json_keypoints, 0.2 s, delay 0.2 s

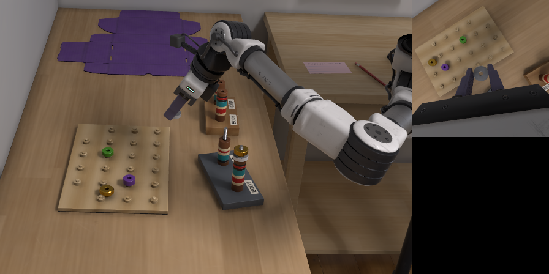R 755 65 137, 50 -13 -86, -18 -98 4, 31. Base. Camera 570 1344 866, 7 -85 -52, -99 -12 6
{"arm": {"points": [695.4, 81.1, 240.2, 759.7, 90.4, 136.1, 750.3, 40.4, 138.3]}, "base": [0.0, 0.0, 0.000]}

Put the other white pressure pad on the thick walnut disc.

{"arm": {"points": [654.6, 69.9, 243.1, 707.2, 97.2, 136.3, 713.1, 52.4, 137.4]}}
